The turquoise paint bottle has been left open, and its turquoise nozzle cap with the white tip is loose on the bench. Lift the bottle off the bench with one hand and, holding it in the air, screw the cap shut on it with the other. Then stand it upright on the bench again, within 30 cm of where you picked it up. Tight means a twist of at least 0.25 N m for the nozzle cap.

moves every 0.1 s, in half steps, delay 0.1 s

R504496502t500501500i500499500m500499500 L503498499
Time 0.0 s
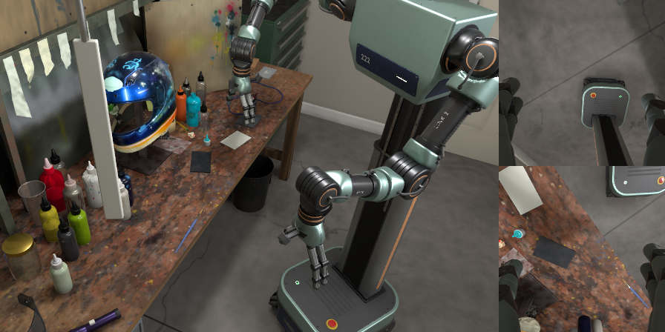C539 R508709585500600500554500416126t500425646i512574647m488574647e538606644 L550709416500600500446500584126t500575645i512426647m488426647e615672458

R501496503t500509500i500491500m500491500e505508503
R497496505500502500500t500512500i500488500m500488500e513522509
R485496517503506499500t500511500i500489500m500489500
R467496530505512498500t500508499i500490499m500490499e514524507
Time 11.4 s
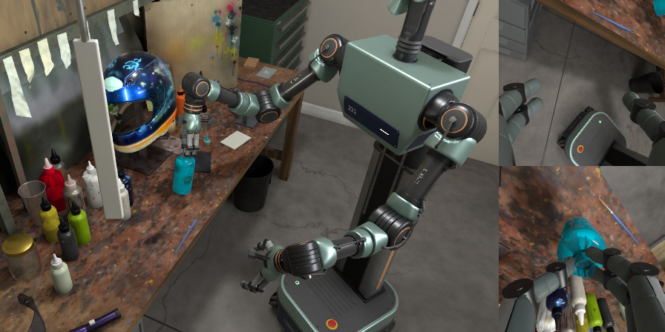C539 R466726532489597477549485414008t500487645i512512647m488513647e534706580 L522739436455573551529458586076t500547646i512454647m488454647e613710450

R511498394501482498500 L468484524507518535500i500493500m500493500
R514496391500482496500 L467484526506518537500
R520492389500482496500 L465484525508516538500
R522488393501482494500 L465482525506514537500
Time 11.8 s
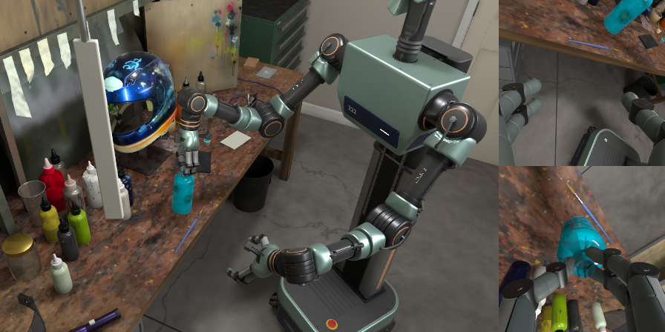C539 R469726510494597476559484421008t500487645i512512647m488513647e534702558 L514736441446558561550463579088t500553645i512448647m488448647e612709450

R526486394501482494500 L467484526505514538500
R530482394502480492500 L466484528504514540500
R536480397504480493500 L467484526505512538500
R540478402504480491500 L465482525504510538500
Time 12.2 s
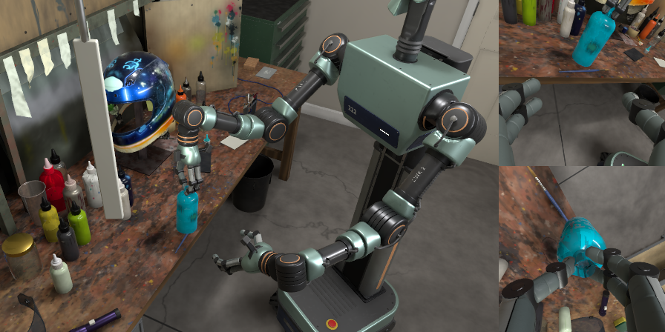C539 R474723487503598478569482430008t500487645i512512647m488513647e535692540 L506733446439539569566476571088t500553645i512448647m488448647e608707450

R545478406504480491500 L466484528504508538500
R547480416504482491500 L470484525502506537500
R545480428504484493500 L473486522502504532500
R535484453503488495500 L481488515502502523500
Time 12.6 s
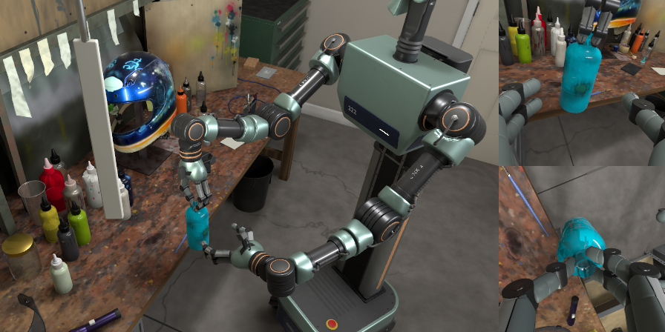C539 R483720468512598483577480439008t500487645i512512647m488513647e536679528 L499729451435521573574493567088t500553645i512448647m488448647e603704451

R521488475502492496500 L490492511502502514500
R511494492 L499496506
hold
L503498504
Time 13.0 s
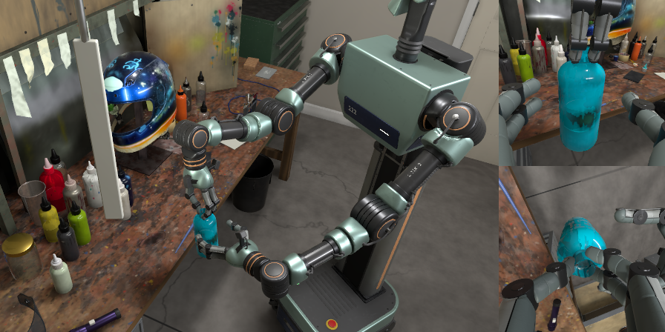C539 R487718463515598485579479442008t500487645i512512647m488513647e536675526 L497728453435515574575499566088t500553645i512448647m488448647e602702451

hold
hold
hold
hold
